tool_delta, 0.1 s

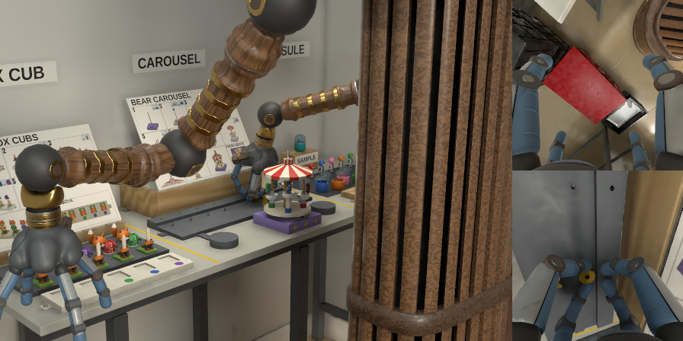R -16 650 2195, -22 95 22, 3 -22 97, 33, tips 0 -29 179, 22 0 175, 0 23 175, -29 3 178. L -372 587 1178, 0 100 0, 76 0 65, 195, tips 0 110 179, 110 0 179, 0 -110 179, -110 0 179. Base. Camera 1487, 0 25 97, 100 0 0

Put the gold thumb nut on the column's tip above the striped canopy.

R501501494500500500485t500505497i500500500m500500500r508492497 L500500500 B500500500
